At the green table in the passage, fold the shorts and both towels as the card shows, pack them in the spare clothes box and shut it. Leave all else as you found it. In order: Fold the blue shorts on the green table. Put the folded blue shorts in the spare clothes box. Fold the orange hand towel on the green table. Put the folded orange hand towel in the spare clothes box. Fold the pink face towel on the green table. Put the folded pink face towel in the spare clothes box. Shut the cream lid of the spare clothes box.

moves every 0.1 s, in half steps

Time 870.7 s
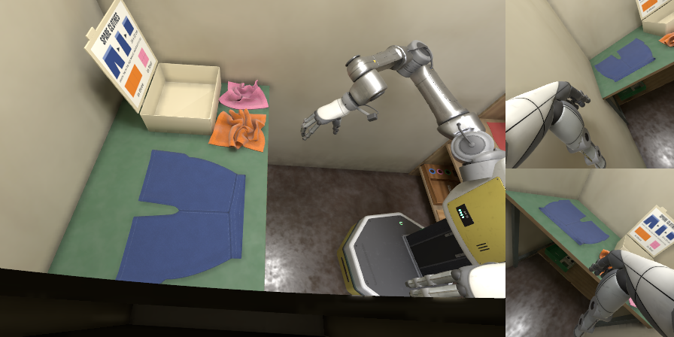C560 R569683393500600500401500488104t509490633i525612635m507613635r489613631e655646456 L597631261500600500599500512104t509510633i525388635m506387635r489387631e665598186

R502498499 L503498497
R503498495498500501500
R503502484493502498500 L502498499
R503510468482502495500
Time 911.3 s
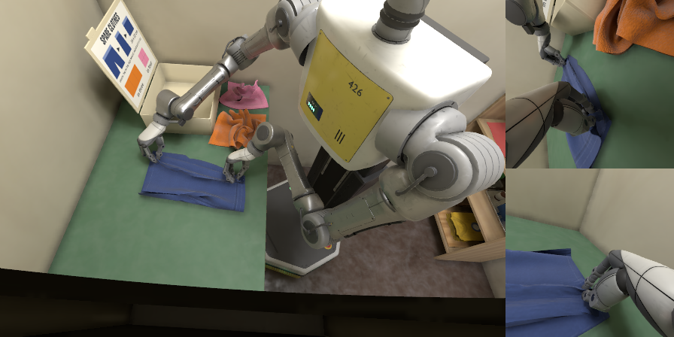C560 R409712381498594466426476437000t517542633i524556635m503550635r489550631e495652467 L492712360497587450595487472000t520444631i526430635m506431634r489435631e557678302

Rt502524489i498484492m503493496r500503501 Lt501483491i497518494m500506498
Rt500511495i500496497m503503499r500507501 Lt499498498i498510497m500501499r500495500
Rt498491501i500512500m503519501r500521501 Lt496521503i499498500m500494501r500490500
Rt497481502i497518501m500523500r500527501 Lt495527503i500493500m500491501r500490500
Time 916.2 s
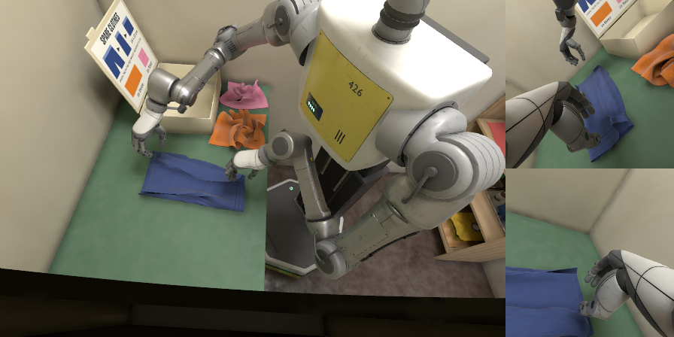C560 R419683373500600491432493427037t514524634i525577635m507578635r489578632e485643469 L496688352491599492599507486038t514476634i525423636m507422635r489422631e564678283

R504504501502506499500 L496500501500498500500
R504514501504512499500 L489504504502492499500
R505520503504514499500 L485506505504488499500
R506522505504516501500 L483508507502486499500
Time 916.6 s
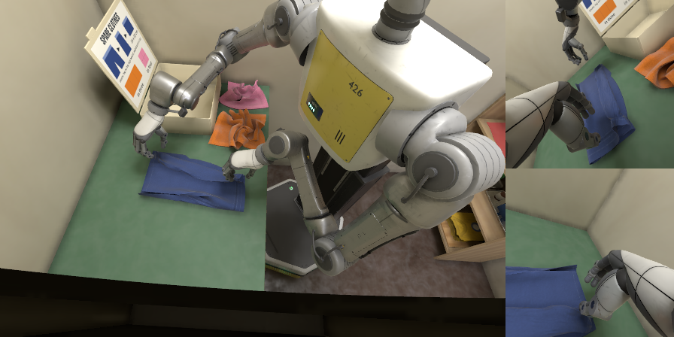C560 R419686374500600493427495432037t514524634i525577635m507578635r489578632e486647468 L494689353492599493599507491038t514476634i525423636m507422635r489422631e563678286

R508524504506516500500 L482510508502486499500
R507524502506518500500 L482510508504486499500
R504524501506520500500 L479512507504484499500
R504526501506520498500 L479516507503484501500
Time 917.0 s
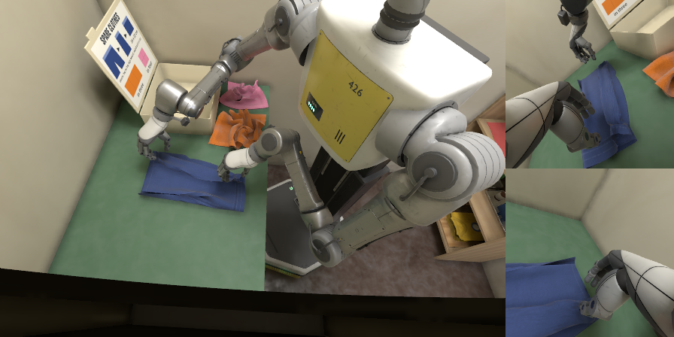C560 R420692375500600497418498443037t514524634i525577635m507578635r489578632e490653463 L489692355495600494600506502038t514476634i525423636m507422635r489422631e562679292

R504526501506520498500 L479518507503484501500
R504524499506520500500 L480518508504482499500
R503522497507520502500 L482518508504482499500
R502522499507520502500 L483518505504484499500e491498519
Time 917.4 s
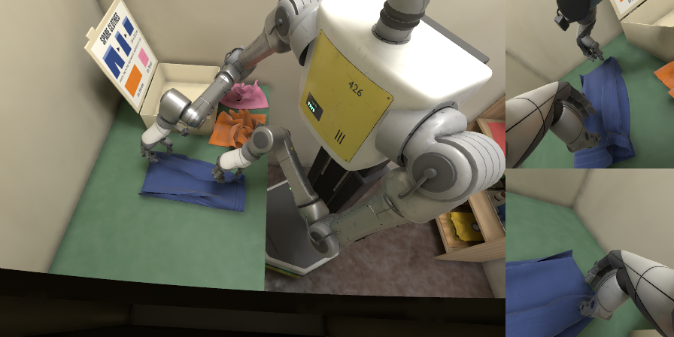C560 R420698375500600501410501456037t514524634i525577635m507578635r489578632e493659457 L484696357496600496599504516038t514476634i525423636m507422635r489422631e562679298

R502522499506520500500 L482520503504490499500
R503520497506518500500 L481520506504496499500
R503518497507518502500 L485522505503498497500
R502516499505516503500 L487522504503500497500
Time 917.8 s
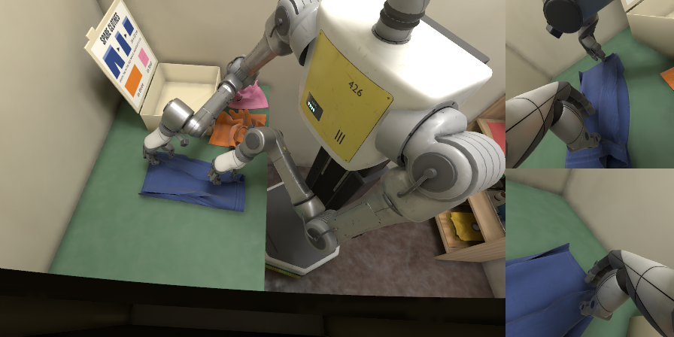C560 R420703375500600506405502469037t514524634i525577635m507578635r489578632e495664451 L480701358499600498598502521038t514476634i525423636m507422635r489422631e560678300

R502514499504516501500 L489522504504500499500
R504512499504514501500 L488520502504500499500
R503508497504508501500 L494512500
hold
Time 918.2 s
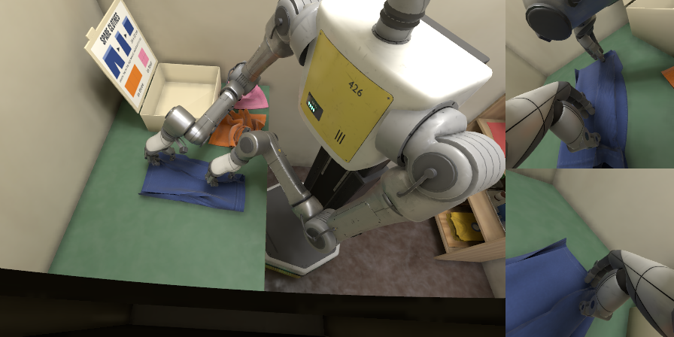C560 R420706375501600509402503479037t514524634i525577635m507578635r489578632e497667447 L477706358500600500598500521038t514476634i525423636m507422635r489422631e560678301

hold
hold
R504498499498506501500 L504502501500502500500
R506502498499512503500 L504506501500504500500
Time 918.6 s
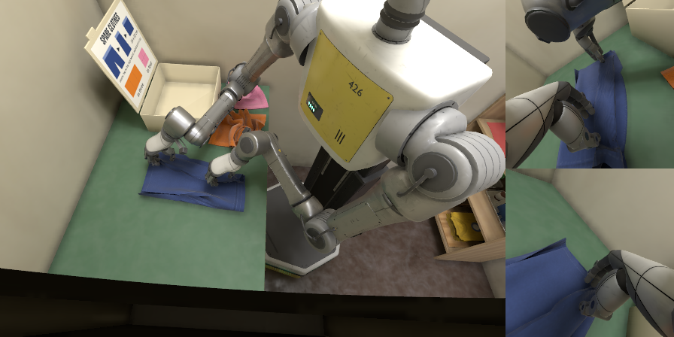C560 R420706375501600508402502481037t514524634i525577635m507578635r489578632e497667446 L478706359500600500598500520038t514476634i525423636m507422635r489422631e560678301

R508504498501514502500 L506508500500506500500
R510506497501514502500 L506508500500506500500
R509508495498516501500 L504508501500506500500
R508508498498518501500e507510481 L504510501500506500500
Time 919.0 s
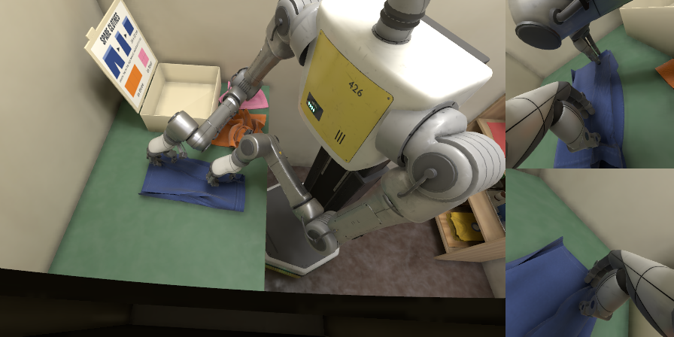C560 R422707375501600508400501492037t514524634i525577635m507578635r489578632e500670442 L478708359500600500599500516038t514476634i525423636m507422635r489422631e560678299

R506508498501518502500e505510482 L504510501500506500500
R504510499501518502500 L504510501500506500500
R504510499499512503500 L502510499
R502508499501506502500 L502510499
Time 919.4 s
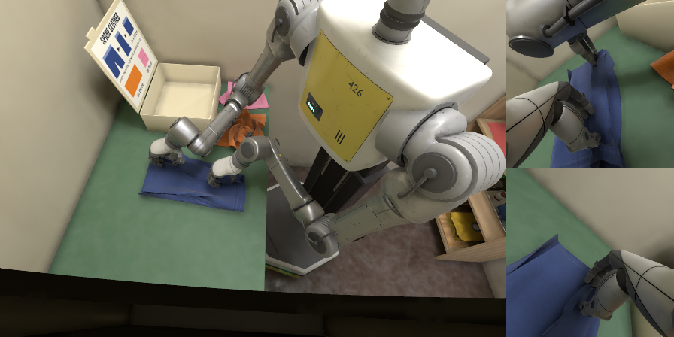C560 R422710374500600507400500504037t514524634i525577635m507578635r489578632e502672439 L478711359501600500599499512038t514476634i525423636m507422635r489422631e560678298

R502510499500502500500 L502508499
R502512499 L502508499
R502512499 L502508499
R504510499 L504508499e498498492
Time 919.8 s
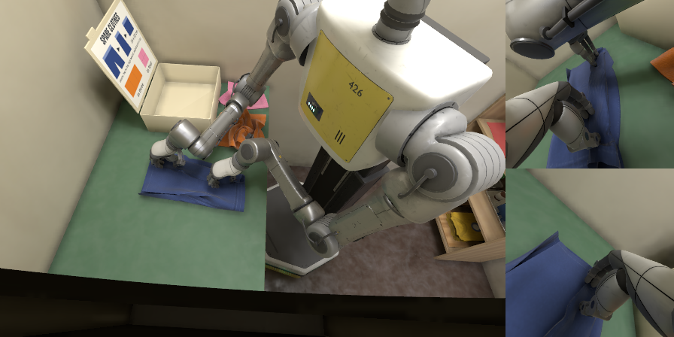C560 R422713374501600507400500505037t514524634i525577635m507577635r489578632e502672438 L478713359501600500599500512038t514476634i525423636m507422635r489422631e561679297

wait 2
L502500499
hold
Rt500501500i500498500m500499500r500497500 Lt500499501i500502500m500502500r500502500
R502500499t501504500i500495500m500496500r500494500 Lt501496500i500506500m500505500r500505500
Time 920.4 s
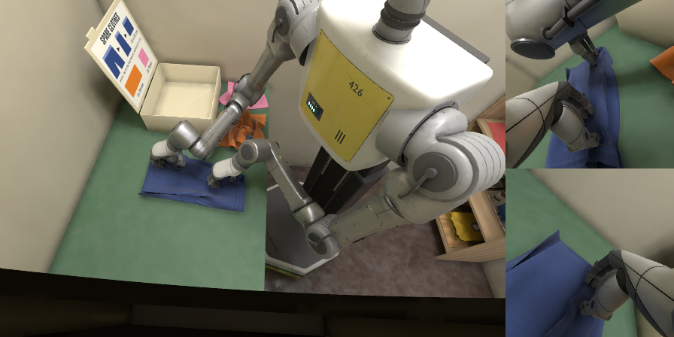C560 R422713374501600507400500505037t514524634i525577635m507577635r489578632e502672438 L479713359500600500599500512037t514476634i525423636m507422635r489422631e560678297

Lt501495500r500505500
Rt501504500i500495500m500496500r500494500 Lt501495500i500506500m500505500r500505500
Rt501504500i500495500m500496500r500494500 Lt501496500i500507500m500505500r500505500
Rt501504500i500495500m500496500r500494500 Lt501496500i500507500m500505500r500505500
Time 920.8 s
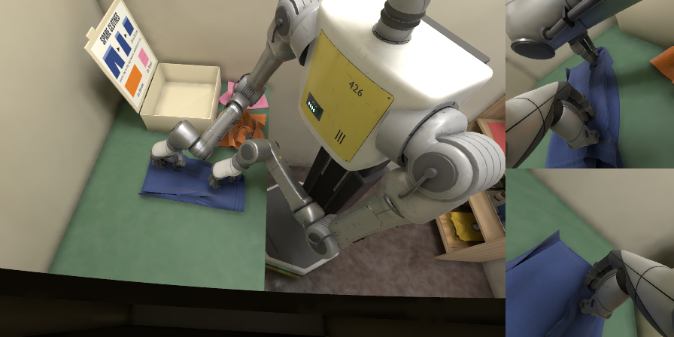C560 R422713374501600507400500505029t515527634i525571636m507573635r489570632e502672438 L479713359500600500599500512026t515471634i525429636m506429635r489429632e561678297

Rt501504500i500495500m500496500r500494500 Lt501496500i500507499m500505500r500505500
Rt501505500i500495500m500496500r500494500 Lt501496500i500509499m500505500r500506500
Rt501505500i500494500m500496500r500494500 Lt501496500i500508499m500505500r500505500
Rt501506500i500494500m500495500r500494500 Lt501495500i500508499m500506500r500506500
